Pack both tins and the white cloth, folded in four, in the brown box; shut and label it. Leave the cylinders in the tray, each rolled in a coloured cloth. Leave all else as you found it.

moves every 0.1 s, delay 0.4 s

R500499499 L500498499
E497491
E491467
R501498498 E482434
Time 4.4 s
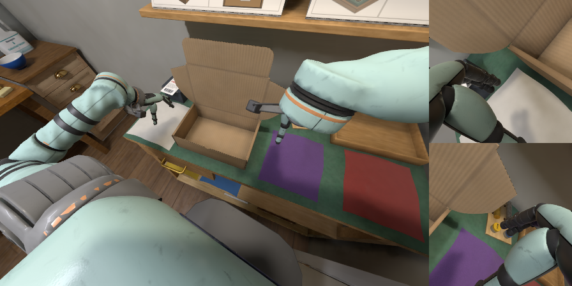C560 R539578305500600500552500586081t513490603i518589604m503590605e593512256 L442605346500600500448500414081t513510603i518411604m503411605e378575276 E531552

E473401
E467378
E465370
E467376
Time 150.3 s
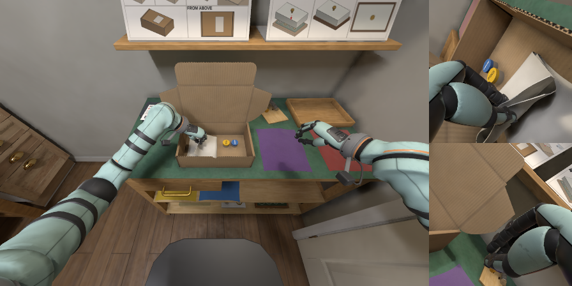C553 R567586320478586545463450578001t512533604i518546605m503547605e626590229 L483624345502598520400502499000t512466606i517456606m505457607e419601282 E500543

L497502499500500502500
hold
hold
hold
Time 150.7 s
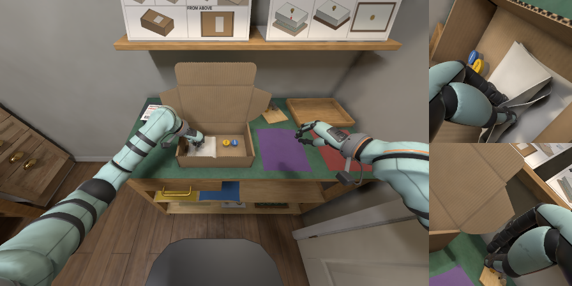C553 R567586320478586545463450578001t512533604i518546605m503547605e626590229 L481628345495598521400495500000t512466606i517456606m505457607e419601281 E500543

L497500499500500505500
L495502498500500509500
hold
L499499499500500502500
hold
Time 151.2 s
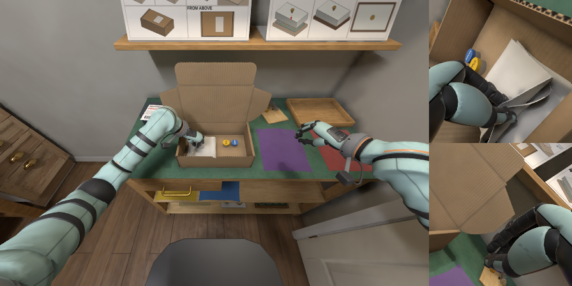C553 R567586320478586545463450578001t512533604i518546605m503547605e626590229 L480629345494598521400494500000t512466606i517456606m505457607e419601282 E500543

hold
Li499518492
L499498499500500501500t502479492i499514494m499508496
L499498499500500503500t501494497i500501499m499499498
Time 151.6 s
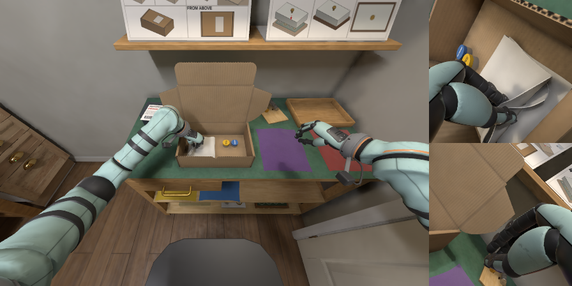C553 R567586320478586545463450578001t512533604i518546605m503547605e626590229 L479630345486597521401486500000t512466606i517456606m505457607e419600283 E500543

L499497499500500503500t500498498m499500498
L497492499500500502500t500505498i498494499m500494498
L495487498t501501499i499499499m500499499
L494481498t501506499i499493499m500493499
L493477499500500497500t500510500i500490500m500491500
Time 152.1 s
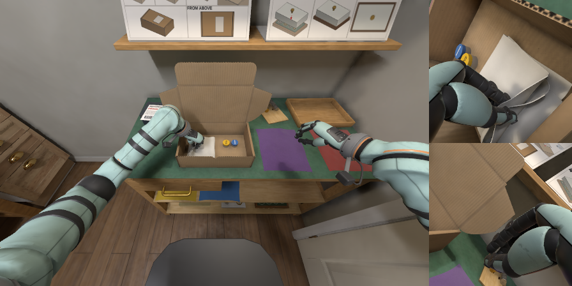C553 R567586320478586545463450578001t512533604i518546605m503547605e626590229 L479629345483596521401483500000t513466605i519456606m503455606e419599284 E500543

L494475499500500494500t500512500i500488500m500488500e494496501
L493475499500500492500t500503501i501497501m500498501
L492476498500500491500t500504500i500496500m500496500
L490477497500500491500t500500501i500501500m500501500
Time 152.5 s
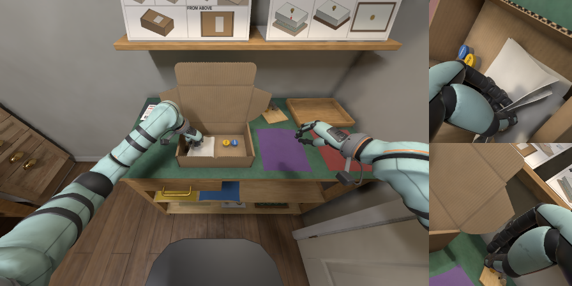C553 R567586320478586545463450578001t512533604i518546605m504547605e626590229 L477623345483596521402482499006t513470604i517451605m503451605e416596285 E500543

L486480496500500490500t500501500m500499500
L482482495500500489500t500498500i500503500m500502500
L481483495500500488500t500494499m500501500
L481484495500500489500t500497500m500502500
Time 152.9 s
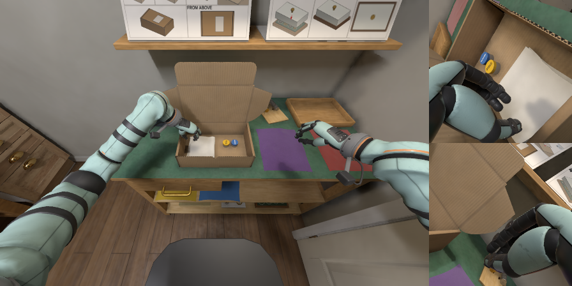C553 R567586320478586545463450578001t512533604i518546605m503547605e626590229 L475613344495598521400495499021t513478604i518443605m503444605e411594284 E500543

L482485495500500490500t500497500m500501500
L483486495500500490500t501492498i500505498m500503499
L487489495500500492500t500498500i500502500m500503500
L491492497500500495500t500494498i500504499
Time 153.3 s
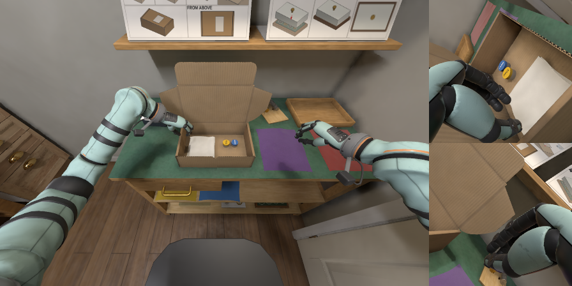C553 R567586320478586545463450578001t512533604i518546605m503547605e626590229 L468605343511597521401512499018t513475604i518446605m503444605e405595279 E500543

Lt499503501i500498501m500500501
L499498499t500498500i500501500m500501500
Lt501493498i500504499m500503499
Lt501500500i500499500m500501500
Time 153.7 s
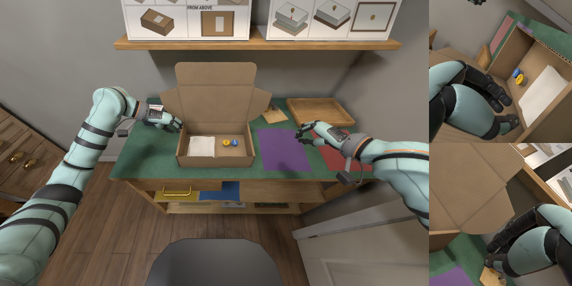C553 R567586320478586545463450578001t512533604i518546605m503547605e626590230 L462600341524595522403525499010t513471604i518449604m503447605e401596275 E500543

L499499499500500499500t500503501i500499501
R499500504501496501500 L495498500499499497500i500498501e503504498
R498501510502492502500t500503500i500497500m500497500 L491496502499497494500t499503501m500501500
R497501516503489503500t501502500i500498500m500499500 L488494505499495491500t500498500i500501500
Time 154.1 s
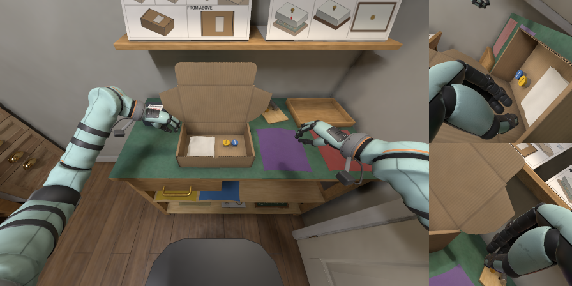C553 R567586320478587545463450578001t512533604i518546605m503547605e626590229 L461599341525594521403526499005t513467603i518451604m503449605e400595275 E500543

R496502521504487504500t501509497i499494498m500497499 L485493506499493489500t500493498i500504499m500503499
R497502523504486504500t502517493i499489495m500495497 L483493506499493488500t500499500i500501500m501500500
R497502522504485504500t502517493i499489495m500494497 L483493506499493488500t500495499i500503499m500501500
R497502522504485504500t501507498i500495498m500498500 L483493506499493489500t500502501i500500501m500501501
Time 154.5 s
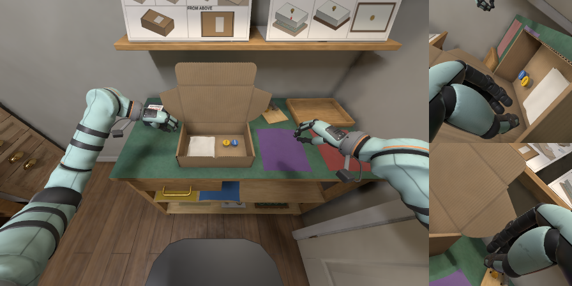C553 R566587324473585545457448574000t512534605i518546606m503545605e626590232 L459599342531593521405532496010t513472604i518449605m503449605e401598274 E500543

R497502522504486504500t501500500i500498500m500501501 L483493506499493489500t500498500i500501500m500501500
R497502522505486504500t501499500i500499500 L484493506499493488500t501492497i500506498m500503499
R496502523505485504500 L484493506499493488500t500498501i500504500m500504500
R496502523504485504500t501502499i500498499m500499500 L483494506499493488500t500498501
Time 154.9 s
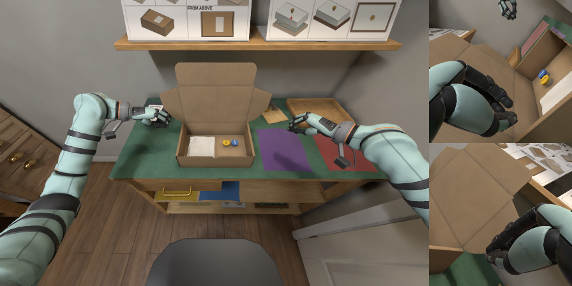C553 R564589334458581542446441560000t512539603i518543605m503543604e625590242 L452596345544586523414548485004t513467604i518451605m504450605e400600270 E500543

R496501522504486504500i500498499 L484494507499494488500i500502501m500504501
R497500522505488506500 L488493509500496487500t500499500i500503500m500501500
R498498522505491509500 L491494513502498487500t500493497i500505498m500503499
R499496522506494511500 L495494518504501487500t501485494i499510496m500505497
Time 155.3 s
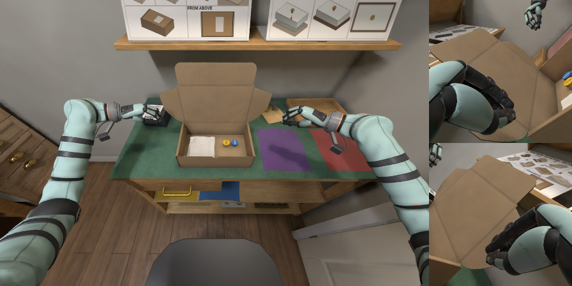C553 R562590345444575535438434542000t512536604i518544605m503544605e616595256 L445593348557578527426562476000t513464604i518454605m503453605e400603267 E500543

R501495522506496513500 L499494521506503486500t502478490i498514493m500507496
R501495522506497514500i499497499e472500528 L500494522506503486500t502487495i499509496m500504498
R499495522506497513500e469496530 L501495522506503487500t501497499i498503499m501500500
R496495523504498510500e469490532 L504496523505502490500t501504502i497497502m501499501
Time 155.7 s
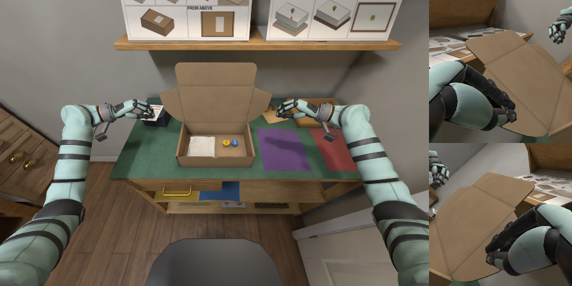C553 R561590355430565530441424526000t512536603i518544605m503543605e606597269 L441590354570565531441576473000t513464604i518456605m503456605e404603270 E500543

R491496523502499506500e472485530 L508496522503501494500t500504501i499498501
R484497516501500503500e476489522 L515496516501500497500
R480497509e480496512 L520496509t500503500
R482497503e486501506 L518497503t500504500i501500500m499500500
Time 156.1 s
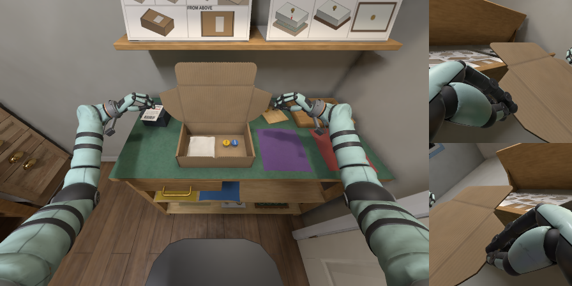C553 R560588365417546530457411516000t512536604i518544605m503543605e594595281 L441588364583546531457589484000t512457602i519459604m503457604e412597281 E500543

R486497499 L514497499
R493497498i500498499 L508497498i501499501
Lt499503501m500499501
Lt499503501
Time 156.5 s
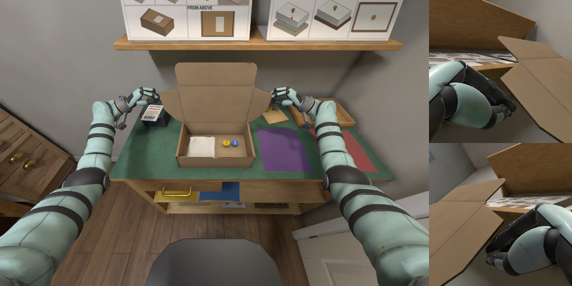C553 R553587372414542530461409514000t512536604i518544605m503543605e585593287 L448587371585542531461591485000t511458602i518458605m504457605e417595286 E500543

hold
Lt499503500
R500498496 L500499496i501498500
R500499494 L500499494i501498501
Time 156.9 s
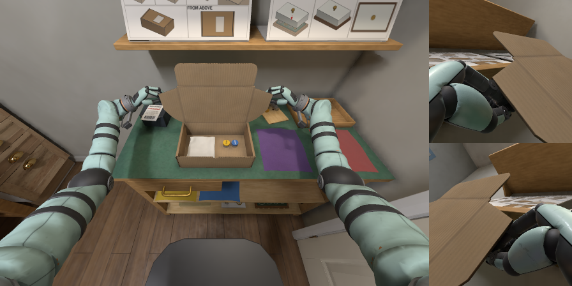C553 R550587372415542531460409514000t512536604i518544605m503543605e584594286 L451587371585542532461591485000t511459601i520458606m503458605e418595286 E500543

R500499491 L500498491t499503501
R500498489 L500498489
R500498488 L500498488
R500498488 L500498489
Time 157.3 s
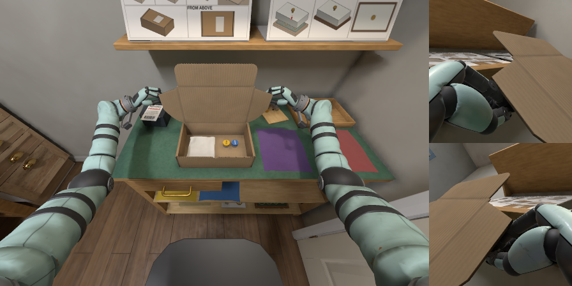C553 R550587371415542531460409514000t512536604i518544605m503543605e585595285 L451587370585542532461591485000t512460601i520458605m503458605e418597284 E500543

R500498489 L500498489
R499498489 L500498489i499501499
R498499489 L501498489
R498499491 L502499490t498501500i499501500
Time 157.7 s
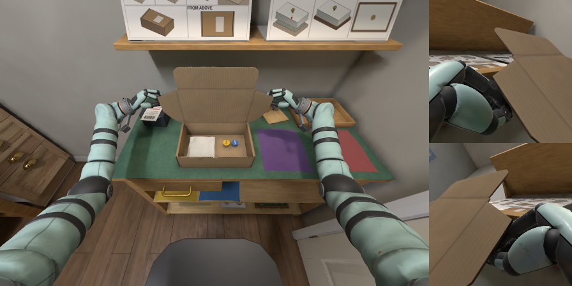C553 R550587366415542531460409515000t512536604i518544605m503543605e586599281 L451587366585542532461591485000t512461601i521455606m503458605e417601281 E500543

R499499493t501506498i499495498m500499499 L502499493
R499498494t502513495i499490496m501497498 L502499495
Rt502511496i499492497
Rt502508498i500494498m500498499
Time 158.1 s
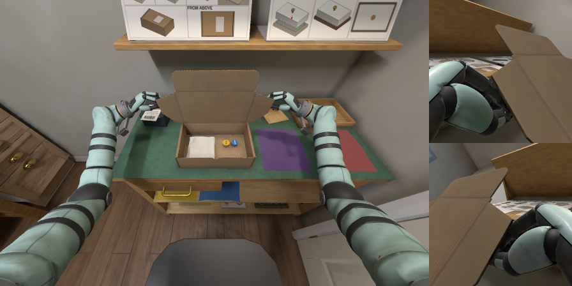C553 R550587363415542531460409514000t512536603i518544605m503543605e587603278 L451587362585542532461591485000t511461601i520456606m503457605e416604277 E500543

Li500502500
hold
R501499499 L499498499i499502499m500500499
R505499502500499500500 L495498501500501500500t498500501
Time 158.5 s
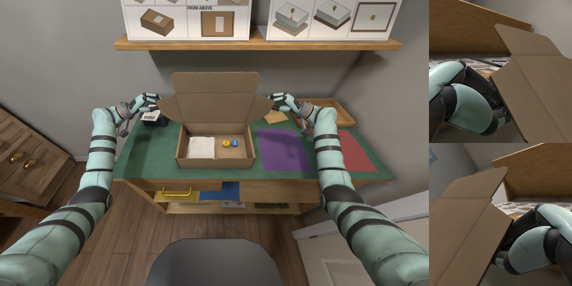C553 R550587361415542531460409514000t512538604i518543605m503543605e587603277 L452587361585542532461591485000t511462601i520456606m503457605e416605276 E500543

R510498505 L490498505
R515498508500498500500t502508497i499493497 L485498508500502500500
R518498510499498500500t502509496i499492497m501497499 L482498510m500501500
R516498508496500502500t502505498i499495498m500499499 L484499508496500498500t499503500i500500499m501500500
R511498503493501505500t501499500i499499499m500501500e496494507 L489499503493499495500t499507501i500498500m500497500
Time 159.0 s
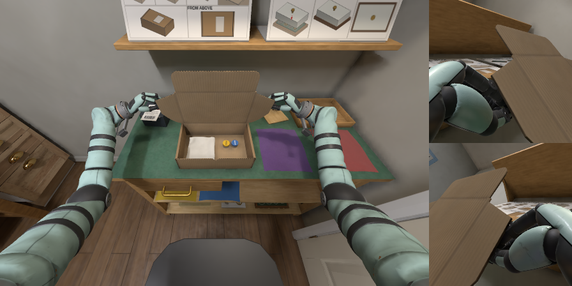C553 R552587363414542530460409514000t512538604i518543605m503543605e588601279 L449587362585542531461591485000t511461602i519457606m503457605e415603278 E500543

R507498500490502507500t501492501i499505500m500506500e495501502 L492498499490498493500t499511501i501494500m500495500
R504498498488502508500t501494501i500503500m500503501e499505497 L494498498488498492500i500495501
R504499497487503508500t501492501i500506501m500506501 L496499498487498492500t500508501i499494500m500495500
R505500498487503508500t500496500i500503500m500502500 L496500498487497491500t501505501i499496500m500496500
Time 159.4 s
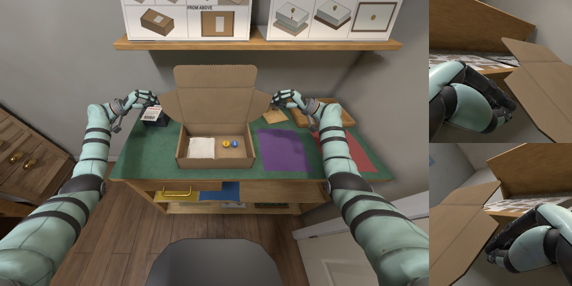C553 R559587366412540526464409519000t512538604i518543605m503543605e588596283 L443587366587540527464591481000t511462602i519456605m503456605e413597282 E500543

R505499498487503509500t500494500i500505500m500505500 L496499497487497491500i499496500m501496500
R504499497487503509500t500498500i500502500m500502500 L496499497487497491500t501503501i500496500m500496501
R504499497487503509500t500495500i500505500m500505500 L496499497487497491500t501502500m500497500
R504499497487503509500t500498500i500502500m500502500 L496499497487497491500t501503500i500497500m500497500
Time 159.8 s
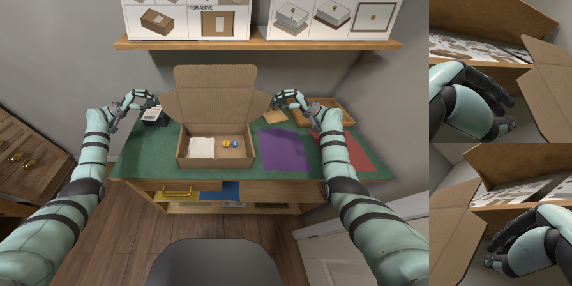C553 R561587366409534522476411538006t513530605i518549606m503549605e589599280 L440587365591534523477589462010t510473603i518450605m503450605e412600279 E500543

R504499498487503508500t500496500i500504500m500504500 L496499498487497491500t501502500
R504499498487503508500t500498500i500502500m500502500 L496499498487497491500t501503500i499497500m500497500
R504499497487502509500t500496500i500504500m500504500 L497500497487498492500t501502501
R502499497487502508500t500498500i500502500m500502500 L498499497487498492500t501503501i500497500m500497500
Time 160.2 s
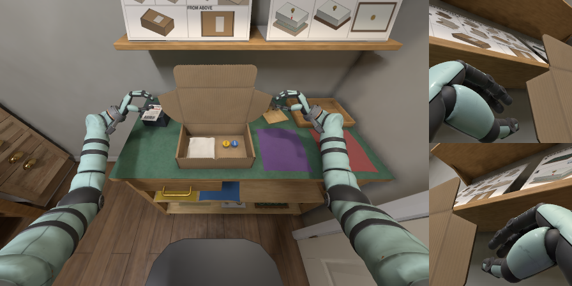C553 R563587366405526520490418557014t512526604i518553605m503553605e590603275 L439587365594526521491582443017t511476604i518446606m503446605e411604274 E500543

R500499498486501507500t500496500i500504500m500504500 L499499498486499493500
R499499497486500506500i500502500m500502500 L501499497486500494500t501502500i500498500m500498500
R498499497486500506500t500496500i500503500m500503500 L502499497486500494500i500498500m500498500
R498499497485500506500 L502498498485501494500
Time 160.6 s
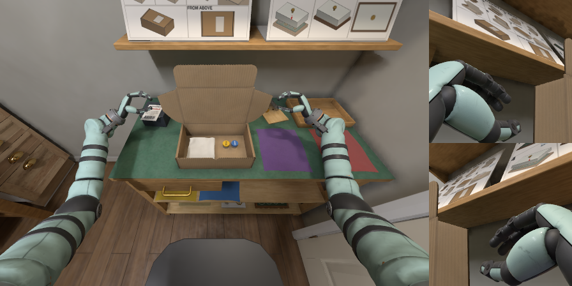C553 R564587365403518519502431572021t512523604i518556605m503556605e591606271 L437587364596518520503569427023t512479604i518443606m503443605e409607269 E500543

R497499498485499506500t501497500i500503500m500503500 L502499498485501494500t500502500i500497500m500497500
R497499497485499506500 L503499497486500494500t500502500
R498499497485499505500t500497500i500503500m500503500 L502499497486500494500t500503500i500497500m500497500
R498498497486499505500t500498500 L502499497485501494500
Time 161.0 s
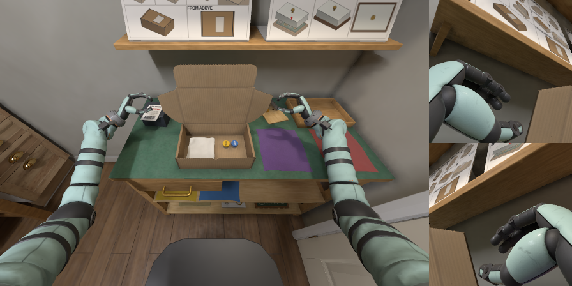C553 R563587364402513516507450586027t512519604i518559605m503559605e595607267 L438587364598513516508550414027t513480604i518441606m503441605e406607266 E500543

R498499497486500505500t500497500i500503500m500503500 L502498497485501495500t500503500i500498500m500498500
R498499497485500506500 L502498497486501495500
R498499498486499505500t500497500i500502500m500502500 L502499498486501495500t500503500i500498500m500498500
R498499498488499505500i500502500m500502500 L502499498487500495500
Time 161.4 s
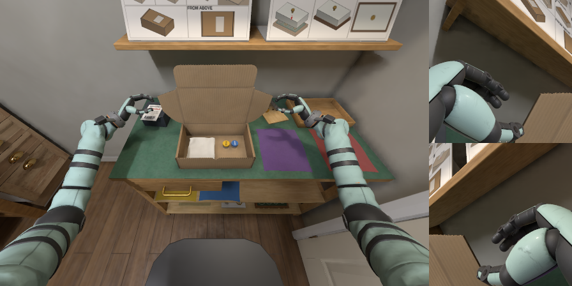C553 R562587364401507512509472595033t513517604i518562605m503562605e600605265 L439587363599507513511528405032t513483604i518438606m503438605e401606263 E500543

R498498498490500504500 L502499498491500496500t500502500i500498500m500498500
R499498498493500502500 L501499498494500498500
L500498498496500499500
hold
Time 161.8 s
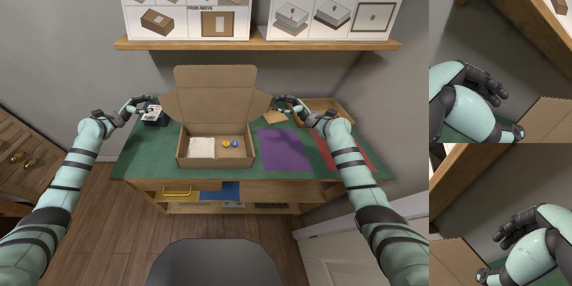C553 R561587363401501510510493599038t513514604i518564605m503564605e605603263 L440587362599501511511506401037t512485604i518436606m503436605e395602262 E500543

R499498499500500500500
L501499499
hold
hold
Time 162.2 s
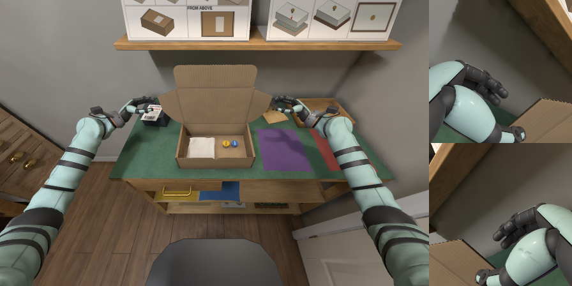C553 R561587363400500510510500600039t513514604i518565605m503565605e607601263 L440587362599500511511500401039t512486604i518435606m503435605e393601261 E500543

hold
hold
hold
L501498499
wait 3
R496499500500499500500t500501500i500499500m500499500 L503498499t500499500i500501500m500501500
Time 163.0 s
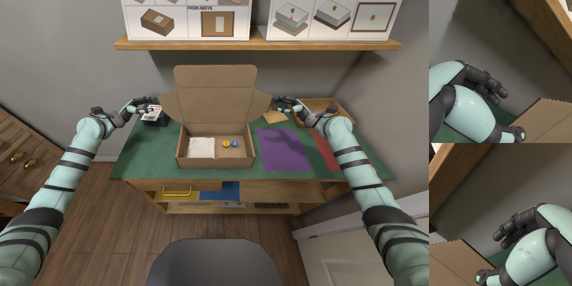C553 R561587363401500510510500599039t513514604i518565605m503565605e607601263 L440587362599500511511500401039t512486604i518435606m503435605e393601261 E500543

R492499501t500503500i500497500m500497500 L508499500t500497500i500503500m500503500
R488499502500499500500t500504500m500499500 L512499501t501496500m500501500
R486499503500499500500t501510499i499494499m500497499 L514499502t501490499i500507499m500503500
R485499503500499500500t500501500i500499500m500499500 L514499502t500499500i500501500m500501500
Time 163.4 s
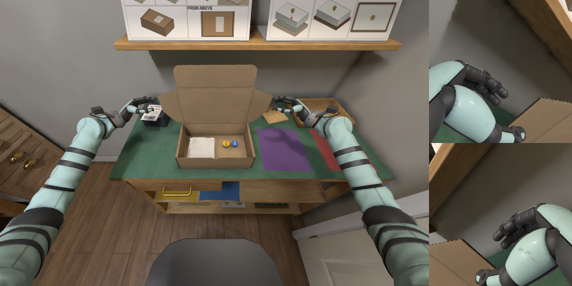C553 R560587363400500509509500600039t513514604i518565605m503565605e606601263 L441587362599500511511500401039t512486604i518435606m503435605e394601262 E500543

R486499503500498500500t500505499i500496499m500497499 L513498501t500494499i500505499m500503499
R490499502t500499500i500499500m500499500 L511498500t499501500i500501500m500502500
R493499501t500503500i500498500 L507499500t500497500i500503500
R496498499t501509498i500495499m500498499 L504499499t501492499i500505499m500503500
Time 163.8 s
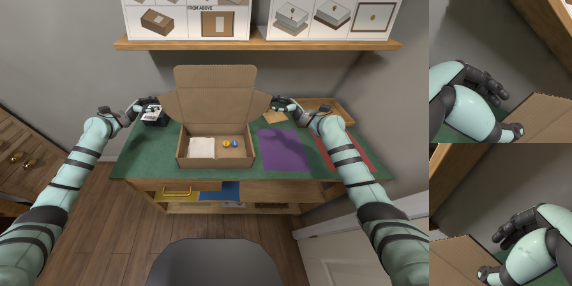C553 R554587364400500508508500600029t513520604i518560605m503563605e604601266 L447588363599500511511500401028t513480604i518440605m503437605e396601263 E500543

Rt500499501i500500501m500499501 Lt500501500i500501500m501500500
Rt500502500i500499500m500499500 Li500498500m500501500
Rt499494501i500503501m500499501
Rt499500500i500498500m500498500 Lt500499500i500501500m500502500
